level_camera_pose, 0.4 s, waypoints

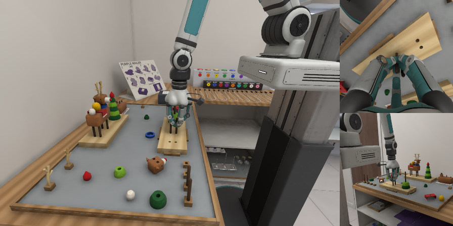R 38 293 591, -1 100 -1, -100 -1 6, 4, tips 0 -9 147, 10 -3 147, 6 9 147, -6 8 147, -9 -3 147. Base. Camera 1249, 1 39 92, 100 -3 0
R509573398499600499400499506004t500500500i500500500m500500500r500500500l500500500 B500500500

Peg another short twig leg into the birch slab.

R509575398499600499400499506000t500510495i488505493m491489492r508488492l514505491
